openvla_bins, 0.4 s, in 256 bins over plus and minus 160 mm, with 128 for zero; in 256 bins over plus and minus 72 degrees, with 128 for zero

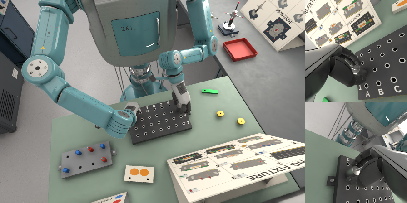R -84 74 733, 5 50 87, 23 -85 48, 32, tips 15 23 124, 24 70 125, 7 70 125. L 119 23 752, 4 51 86, -56 -70 44, 31, tips 16 -23 124, 24 -70 125, 7 -69 125. Base. Camera 719, -4 -50 -86

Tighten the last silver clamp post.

128 128 128 128 129 129 54 128 133 128 128 124 128 128 123 128 128 128 128 128 128 129 55 128 124 128 128 133 128 128 132 128 128 128 128
